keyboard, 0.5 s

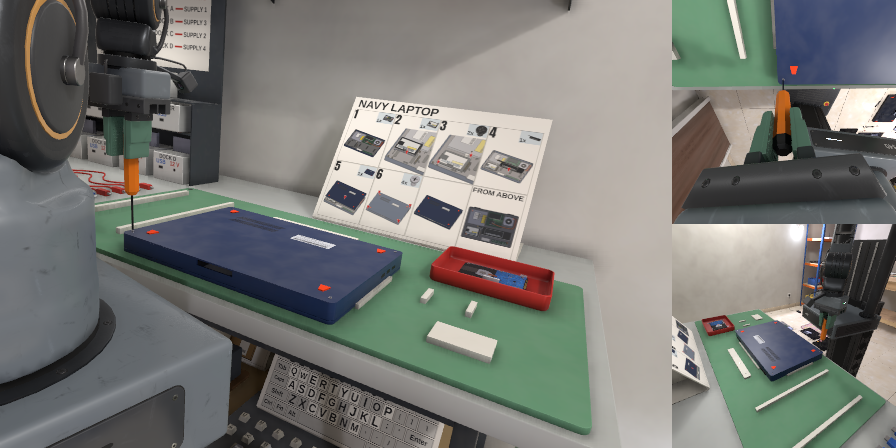R -274 97 617, -1 100 0, 95 1 -30, 18. Base. Camera 257, 3 27 96, 99 -12 0

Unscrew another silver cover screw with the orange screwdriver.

> d1 q8 x9
